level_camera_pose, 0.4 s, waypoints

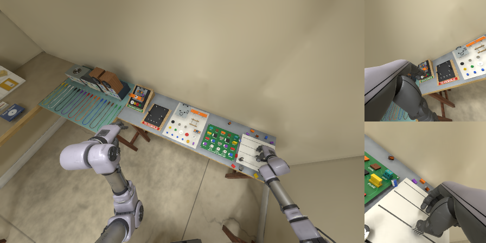R 526 855 166, 1 100 2, 40 -2 92, 24, tips 15 27 124, 22 67 125, 5 67 125, -11 40 66, -27 37 59. L -290 556 178, -7 100 6, -5 5 -100, 96, tips 15 12 123, 26 -105 124, 5 -106 125, -16 -106 122, -40 -102 103. Base. Head -6 64. Camera 930, 0 90 43, 100 0 0
R631714292501600502540498592024t500500500i500500500m500500500r500500500l500500500 L428639295493600506495505400096t500500500i500500500m500500500r500500500l500500500 B500500500 E500500

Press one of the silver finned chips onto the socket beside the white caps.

R636717286500600500541500591024m500501499r500501500 L428639295493600506495506400096
